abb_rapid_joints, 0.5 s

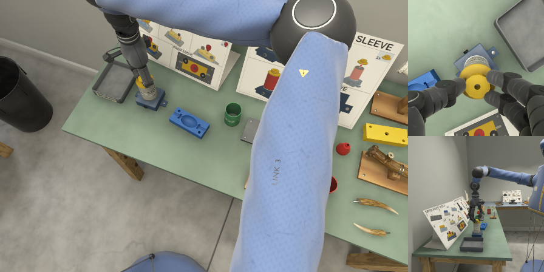R joints 105 6 -103 88 -79 15 132, 763 148 144, 0 0 -100, 77 64 0, 25, tips 0 -25 176, 15 23 178, -15 22 178. Torso joints 627. Base. Camera 285 -169 901, 38 10 -92, 21 -98 -2
MoveAbsJ [105.3,5.6,-103.3,87.7,-78.6,15.5,131.7], vmax, fine, tool0;
g_MoveTo 25.1;
Set_thumb [0.0,-25.0,176.4];
Set_index [15.2,23.1,178.0];
Set_middle [-15.2,22.2,177.7];
Set_torso [626.6];
Set_base [0.0,0.0,0.0];

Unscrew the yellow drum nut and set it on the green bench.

MoveAbsJ [109.5,4.9,-109.4,88.9,-71.9,19.6,75.1], vmax, fine, tool0;
g_MoveTo 10.1;
Set_thumb [0.0,-10.9,171.8];
Set_index [15.2,12.1,174.1];
Set_middle [-15.2,13.7,175.1];
Set_base [-0.1,0.1,0.0];
